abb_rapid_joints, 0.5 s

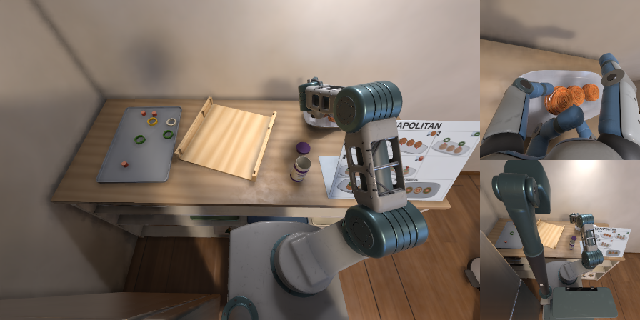R joints 69 -83 46 87 38 16 127, 685 -219 64, 50 -49 -72, -70 -72 0, 46, tips 0 -29 157, 100 0 155, 0 36 160, 24 0 99. Torso joints 522. Base. Head 0 58. Camera 9 163 700, 54 0 -84, 0 -100 0
MoveAbsJ [68.8,-83.0,46.2,86.6,38.1,16.3,127.1], vmax, fine, tool0;
g_MoveTo 46.1;
Set_thumb [0.0,-29.1,157.0];
Set_index [99.9,0.0,154.7];
Set_middle [0.0,36.0,159.7];
Set_ring [23.6,0.0,98.6];
Set_torso [521.8];
Set_base [0.0,0.0,0.0];
Set_head [-0.1,57.5];

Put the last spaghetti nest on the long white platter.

MoveAbsJ [68.3,-82.4,50.4,86.7,37.3,12.8,129.7], vmax, fine, tool0;
g_MoveTo 31.2;
Set_thumb [0.0,-18.2,153.0];
Set_index [100.1,0.0,154.6];
Set_middle [0.0,17.9,153.3];
Set_ring [23.5,0.0,98.6];
